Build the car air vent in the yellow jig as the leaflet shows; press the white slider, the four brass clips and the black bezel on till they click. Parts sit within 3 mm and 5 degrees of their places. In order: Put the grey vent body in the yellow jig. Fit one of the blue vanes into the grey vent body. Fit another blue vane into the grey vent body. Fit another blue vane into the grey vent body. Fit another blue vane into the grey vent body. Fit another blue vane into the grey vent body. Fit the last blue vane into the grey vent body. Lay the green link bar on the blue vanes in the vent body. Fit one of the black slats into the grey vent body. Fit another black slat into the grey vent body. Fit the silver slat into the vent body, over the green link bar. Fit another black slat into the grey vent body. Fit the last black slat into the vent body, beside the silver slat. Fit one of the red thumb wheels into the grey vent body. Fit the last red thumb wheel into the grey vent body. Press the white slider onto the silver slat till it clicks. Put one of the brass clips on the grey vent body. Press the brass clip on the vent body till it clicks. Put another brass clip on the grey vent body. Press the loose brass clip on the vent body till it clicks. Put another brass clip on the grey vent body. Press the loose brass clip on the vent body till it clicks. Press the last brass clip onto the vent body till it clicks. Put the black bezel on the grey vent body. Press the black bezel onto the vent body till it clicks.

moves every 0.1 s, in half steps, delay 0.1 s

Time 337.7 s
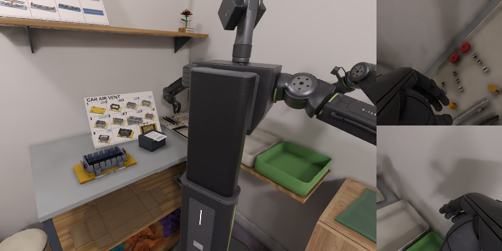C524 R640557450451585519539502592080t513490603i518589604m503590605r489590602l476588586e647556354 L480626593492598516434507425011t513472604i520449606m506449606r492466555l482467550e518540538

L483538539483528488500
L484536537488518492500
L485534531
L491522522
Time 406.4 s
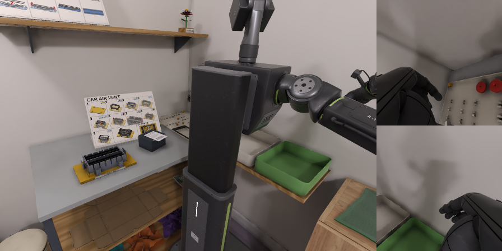C524 R648557429457585530560502580080t513490603i518589604m503590605r489590602l476588586e633556334 L508611592468593520493519402025t512487604i513435605m505463563r492466556l482468550e572535530

L503548581479480534500
L510550571479480534500
L528558551483488535500
L545566532487496533500
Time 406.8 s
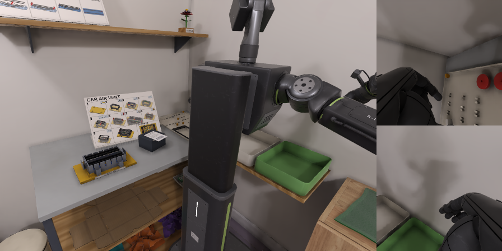C524 R648557429457585530560502580080t513490603i518589604m503590605r489590602l476588586e633556334 L509618603452587506501507400025t512487604i513435605m505463563r492466556l482468550e569537532

L561572513489502531500
L566572502492504525500
L554562505494504518500
L537548513
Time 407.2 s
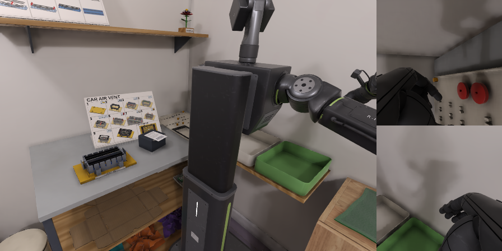C524 R648557429457585530560502580080t513490603i518589604m503590605r489590602l476588586e633556334 L518630605437578501500501400025t512487604i513435605m505463563r492466556l482468550e570546531

L517528513
L505514508
hold
hold
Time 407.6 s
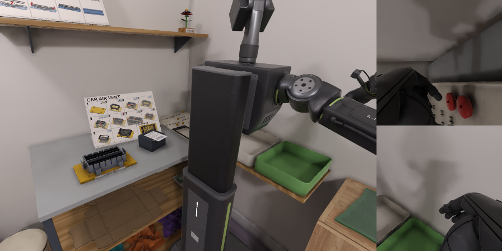C524 R648557429457585530560502580080t513490603i518589604m503590605r489590602l476588586e633556334 L521635607435576501499500400025t512487604i513435605m505463563r492466556l482468550e568551531

hold
L508510499
L516522497
L516530497
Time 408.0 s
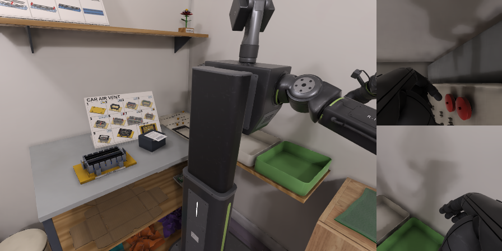C524 R648557429457585530560502580080t513490603i518589604m503590605r489590602l476588586e633556334 L522636607436577501499500400025t512487604i513435605m505463563r492466556l482468550e568552531

L508530497
L498528498
L490526499
L492516499
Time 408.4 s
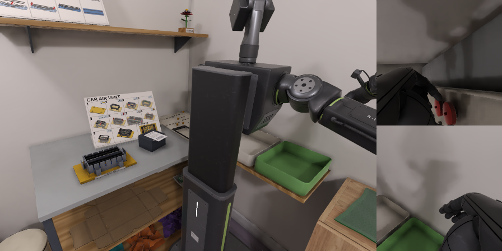C524 R648557429457585530560502580080t513490603i518589604m503590605r489590602l476588586e633556334 L524641607435576501499500400025t512487604i513435605m505463563r492466556l482468550e567556531

hold
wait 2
L498500500t500497500i500503500
Lt500495500i500505500
hold
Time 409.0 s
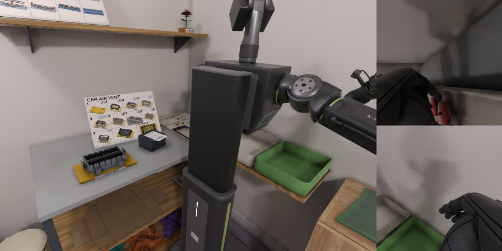C524 R648557429457585530560502580080t513490603i518589604m503590605r489590602l476588586e633556334 L523642607436577501499500400025t512486604i513435605m505463563r492466556l482468550e566558531

Lt500495500i500504500
Lt500496500i500504500
Lt500496500i500504500
Lt500498500i500503500m500500499
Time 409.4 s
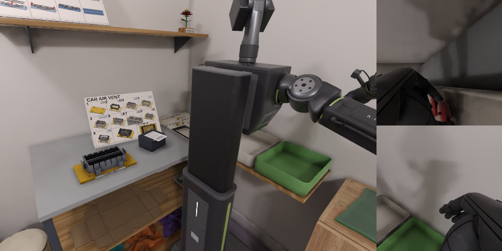C524 R648557429457585530560502580080t513490603i518589604m503590605r489590602l476588586e633556334 L523642607436577501499500400017t512481605i513440606m505463563r492466556l482468550e566558531

Lt501494499i501507499m500500498r500500498l500499498
Li501507498m500500497l501500498
Lt501491498i501509498m500500497r500500497
Lm500500497l501500498
Lm500500497r500500498
Lr500500498l500500498
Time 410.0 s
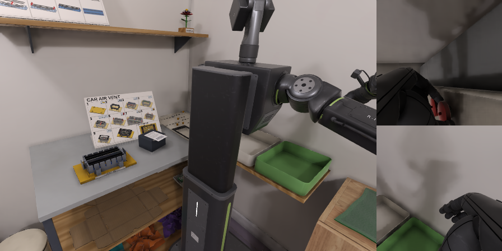C524 R648557429457585530560502580080t513490603i518589604m503590605r489590602l476588586e633556334 L523642607436577501499500400016t513480604i513441605m505463559r492466553l483467548e566558531

Lm500500497r500500498l500500498
hold
L498488498m500500498r500500498l500499498
L498472498
L498456500
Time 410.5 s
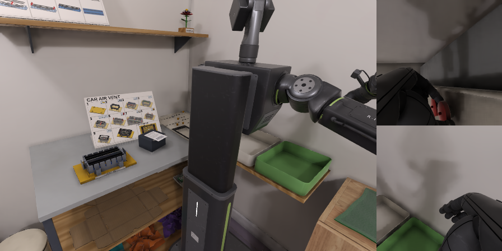C524 R648557429457585530560502580080t513490603i518589604m503590605r489590602l476588586e633556334 L523641607436577501499500400016t513480604i513441605m505463555r492466550l482467545e566558531

L498452500m500499499r500499499l500499499
L498458500
hold
hold
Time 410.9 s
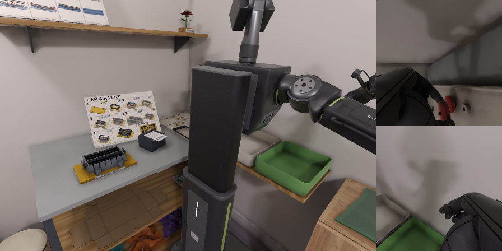C524 R648557429457585530560502580080t513490603i518589604m503590605r489590602l476588586e633556334 L523634607436577501499500400016t513480604i513441605m505462554r492465549l482465544e569552531

Lr499499499
hold
hold
L489480487
L478460476500500498500
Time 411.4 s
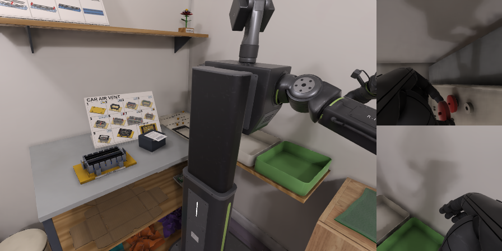C524 R648557429457585530560502580080t513490603i518589604m503590605r489590602l476588586e633556334 L523633607436577501499500400016t513480604i513441605m505462554r491465548l482465544e570550531

L465434465499496488500
L455416458498490478500
L450404456497486468500
L451400458497484464500
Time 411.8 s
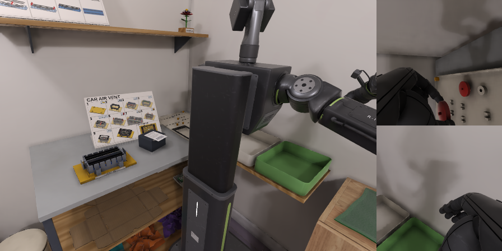C524 R648557429457585530560502580080t513490603i518589604m503590605r489590602l476588586e633556334 L517620601444583498503500400016t513480604i513441605m505462554r491465548l482465544e571536531

L461408467501486460500e438350525
L474420476503488460500e430364518
L485428487508488458500e425380512
L493430493510488459500e421390505
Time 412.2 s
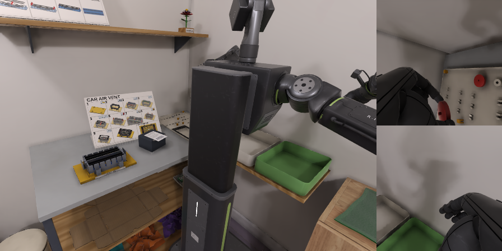C524 R648557429457585530560502580080t513490603i518589604m503590605r489590602l476588586e633556334 L512608596462592497509500400016t513480604i513441605m505462554r491465548l482465544e564517533

L498430498512488457500e416396499
L500432500514488457500e412404492
L502438502513490461500
L502446502511492467500
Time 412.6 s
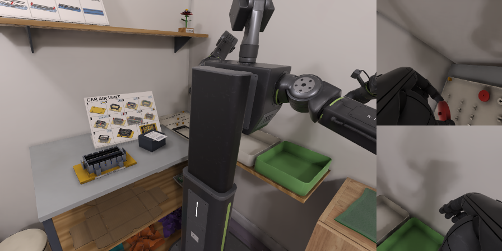C524 R648557429457585530560502580080t513490603i518589604m503590605r489590602l476588586e633556334 L513596596485599502517504401016t513480604i513441605m505462554r491465548l482465544e551500533

L500464500506496478500
L500482500503498488500
hold
hold
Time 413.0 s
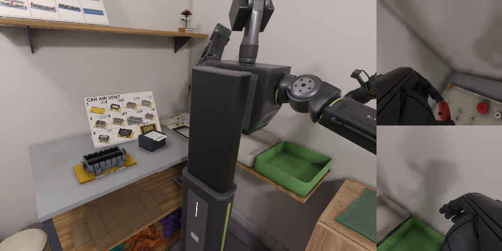C524 R648557429457585530560502580080t513490603i518589604m503590605r489590602l476588586e633556334 L514591597497600505520506402016t513480604i513441605m505462554r491465548l482465544e541491532

hold
hold
B497499503
B489496512
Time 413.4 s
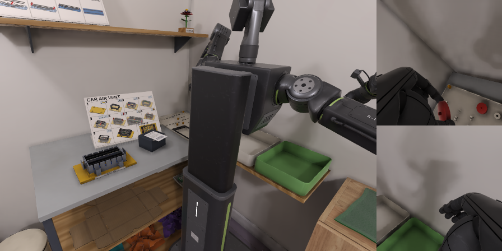C524 R648557429457585530560502580080t513490603i518589604m503590605r489590602l476588586e633556334 L514591597498600505520506402016t513480604i513441605m505462554r491465548l482465544e541491532

B478492525
B468488537
B458484548
B450481557
